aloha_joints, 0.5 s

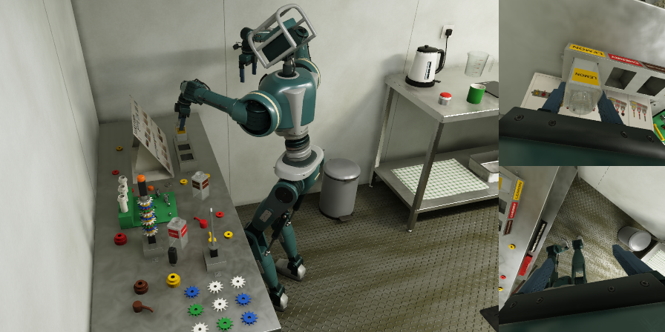R joints 128 59 -102 121 -63 98 -118, 345 -233 353, 0 0 -100, 0 -100 0, 110. L joints 97 -1 -121 55 -81 71 100, 594 36 133, 18 18 -97, -70 71 0, 56. Torso joints 430. Base. Camera -648 1525 1157, 41 -72 -56, -87 -49 0
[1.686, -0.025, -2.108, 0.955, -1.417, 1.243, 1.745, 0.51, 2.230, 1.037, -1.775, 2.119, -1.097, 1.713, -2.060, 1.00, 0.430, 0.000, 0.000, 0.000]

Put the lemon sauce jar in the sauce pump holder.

[1.628, -0.042, -2.128, 0.917, -1.442, 1.203, 1.747, 0.43, 2.230, 1.037, -1.775, 2.119, -1.097, 1.713, -2.060, 1.00, 0.430, 0.000, 0.000, 0.000]
